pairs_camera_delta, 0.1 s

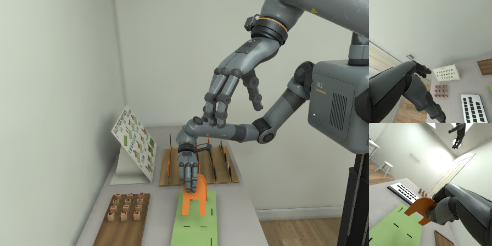R 24 224 989, 0 98 -21, -1 -21 -98, 0, tips 17 41 123, 24 54 125, 6 54 124, -13 37 60. L 96 -24 548, 5 94 34, 85 -21 47, 96, tips 17 13 122, 29 -106 123, 6 -107 125, -18 -107 121. Base. Camera 701, -4 -94 -34

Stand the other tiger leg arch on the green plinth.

R: position x=+2 y=+32 z=+9 rotation rx=-0.5 ry=-1.5 rz=+0.1 thumb thumb_x=+6 thumb_y=+29 thumb_z=-15 index index_x=-1 index_y=-17 index_z=-8 middle middle_x=+0 middle_y=-13 middle_z=-7 ring ring_x=+0 ring_y=+0 ring_z=+0 | L: position x=+0 y=+0 z=+0 | base forward=+0 left=+0 turn_left=+0.0
